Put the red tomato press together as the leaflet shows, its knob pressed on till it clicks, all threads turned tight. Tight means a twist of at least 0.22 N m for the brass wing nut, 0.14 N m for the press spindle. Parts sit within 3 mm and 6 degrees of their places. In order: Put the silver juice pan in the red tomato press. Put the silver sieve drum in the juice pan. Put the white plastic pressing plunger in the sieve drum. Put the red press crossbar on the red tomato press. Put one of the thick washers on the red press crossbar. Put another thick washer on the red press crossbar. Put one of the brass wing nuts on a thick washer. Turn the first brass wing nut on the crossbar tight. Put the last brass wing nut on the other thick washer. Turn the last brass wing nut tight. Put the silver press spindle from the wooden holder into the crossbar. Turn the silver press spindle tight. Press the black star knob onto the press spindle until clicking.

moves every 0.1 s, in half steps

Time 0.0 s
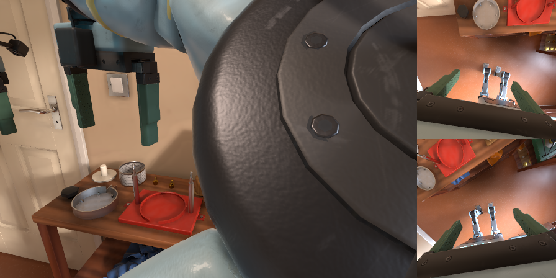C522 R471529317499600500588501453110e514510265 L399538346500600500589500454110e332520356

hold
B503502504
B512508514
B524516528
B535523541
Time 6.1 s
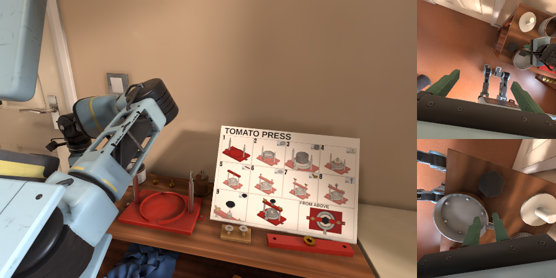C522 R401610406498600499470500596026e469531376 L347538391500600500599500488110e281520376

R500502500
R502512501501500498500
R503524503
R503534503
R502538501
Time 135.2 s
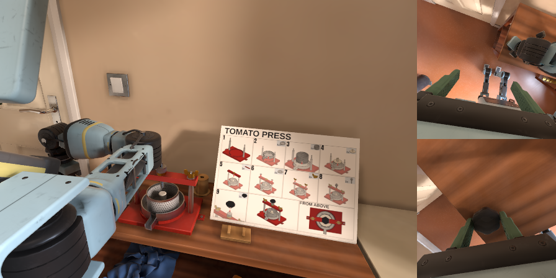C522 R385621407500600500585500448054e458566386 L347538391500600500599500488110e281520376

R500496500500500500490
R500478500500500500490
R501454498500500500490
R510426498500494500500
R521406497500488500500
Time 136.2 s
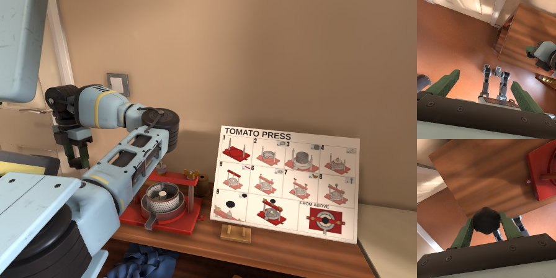C522 R401589404499600500592501461054e473547380 L347538391500600500599500488110e281520376

R592446483498484499500e581458456
R595454482498486499500e580464451
R600458483498486499500e580476448
R601462482500484500500
R601466482500484500500
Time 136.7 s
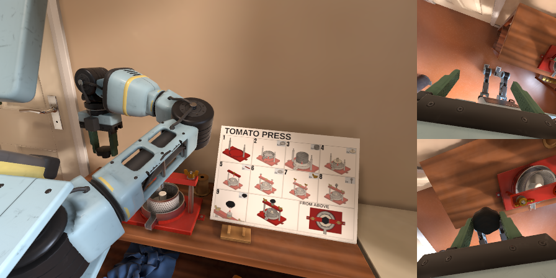C522 R427576399499600500597501475054e495540367 L347538391500600500599500488110e281520376

R602468480498486499500e569488436
R602468480498486499500e562482432
R602470480500486500500e559500435
R604474482500486500500e554510438
R597482484498486499500
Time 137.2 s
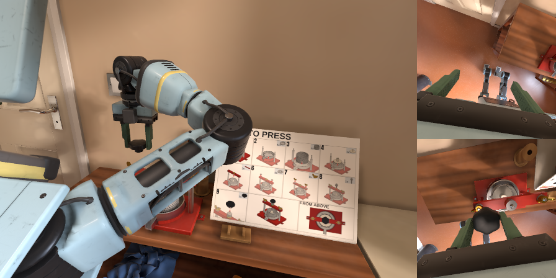C522 R455568394499600500599501488054e512540350 L347538391500600500599500488110e281520376

R585490484500488497500
R560502489501492498500
R535510493500494500500
R514510499
R504504501
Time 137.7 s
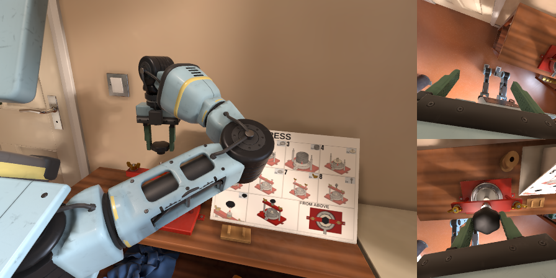C522 R469569391499600500600501496054e519544341 L347538391500600500599500488110e281520376

hold
hold
R498516499
R497532497498500499500
R497536497
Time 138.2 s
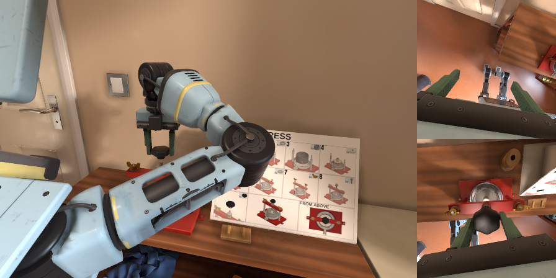C522 R469573391500600499600500496054e519546341 L347538391500600500599500488110e281520376

R497528500
R500524500
R500524500e505502491
R500522500e504500493
R500522500e504506495
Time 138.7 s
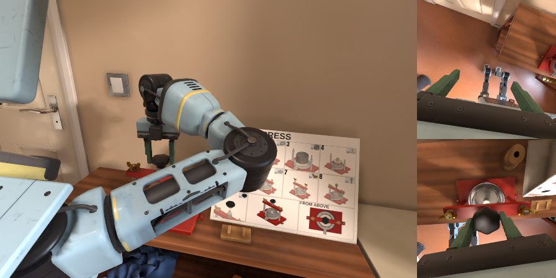C522 R469579391500600499600500496054e521548340 L347538391500600500599500488110e281521376

R500520500e503512500
R500526500e503512500
R500528500
hold
hold
R500518500
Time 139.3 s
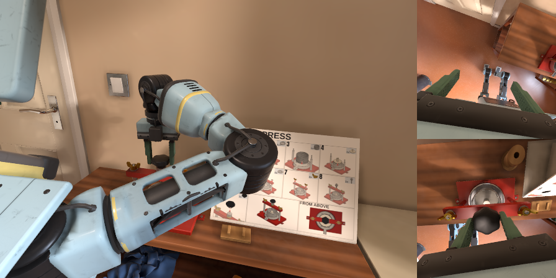C522 R469580391500600501600500496054e521548340 L347538390500600500599500488110e281520376

R500508500
R500500500
R500494500
hold
R499492502
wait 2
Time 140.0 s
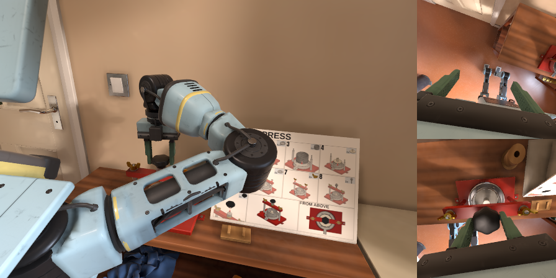C522 R469579391500600499600500496054e521548340 L347538391500600500599500488110e281520376

R500492500501500498514
hold
hold
hold
R500492500
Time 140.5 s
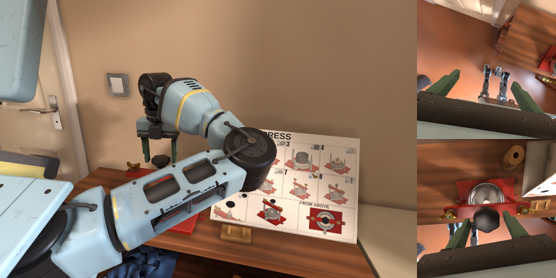C522 R469578391500600500600500496068e520548340 L347538391500600500599500488110e281520376

R500472500
R508450494
R522432484
R545436470e513482464
R568458456499500502500e525486435
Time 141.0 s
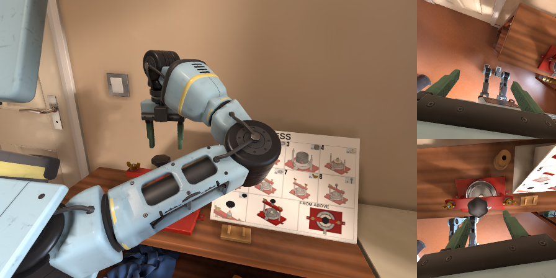C522 R475564386500600500600500496068e521543337 L347538391500600500599500488110e281520376

R576478450e530490417
R572490451e526496419
R558500461500500500500e520504435
R537510476e513510458
R519512487
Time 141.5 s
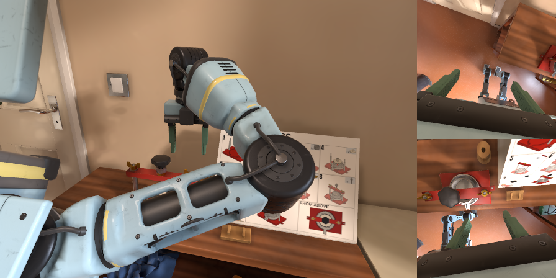C522 R491563376499600500600501496068e527543319 L347538391500600500599500488110e281520376

hold
hold
hold
hold
hold
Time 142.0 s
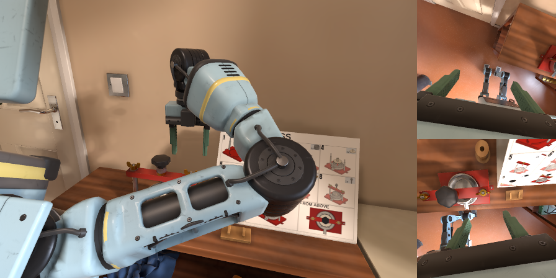C522 R491564376499600500600501496068e527544318 L347538391500600500599500488110e281520376

hold
hold
hold
hold
hold
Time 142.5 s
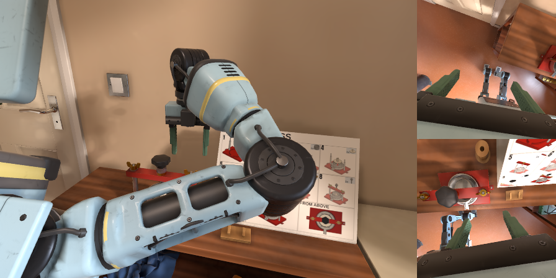C522 R491564376499600500600501496068e527544318 L347538391500600500599500488110e281520376

done
